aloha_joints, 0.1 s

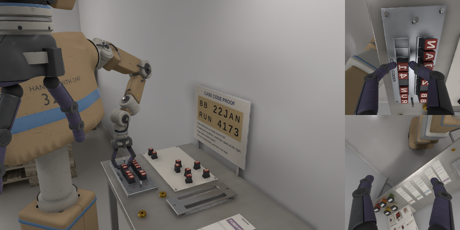R joints 160 36 -146 104 -76 48 46, 338 -372 481, 0 0 -100, 0 100 0, 126, tips 0 -74 146, 0 74 147. L joints 39 72 -118 130 -20 -53 -23, 67 354 42, 0 0 -100, 74 67 0, 27, tips 0 22 146, 0 -21 146. Torso joints 704. Base. Camera 580 -618 630, -26 92 -30, 96 28 0
[0.679, 1.265, -2.059, 2.275, -0.342, -0.922, -0.410, 0.21, 0.000, 0.022, 0.146, 0.000, -0.021, 0.146, 2.793, 0.628, -2.543, 1.815, -1.334, 0.840, 0.811, 1.00, 0.000, -0.074, 0.146, 0.000, 0.074, 0.147, 0.704, 0.000, 0.000, 0.000]

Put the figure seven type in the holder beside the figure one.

[0.706, 1.298, -2.050, 2.330, -0.405, -0.936, -0.371, 0.23, 0.000, 0.023, 0.146, 0.000, -0.022, 0.146, 2.793, 0.628, -2.543, 1.815, -1.334, 0.840, 0.812, 1.00, 0.000, -0.074, 0.146, 0.000, 0.074, 0.147, 0.704, 0.000, 0.000, 0.000]
